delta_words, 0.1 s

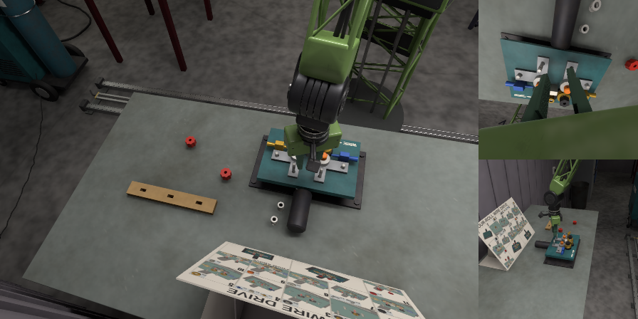R 100 677 407, 0 100 0, -99 0 -15, 30. Base. Camera 1648, -8 84 54, 100 10 0

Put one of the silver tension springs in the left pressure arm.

R left 29 down 4 near 25 ccw 18 B500500500
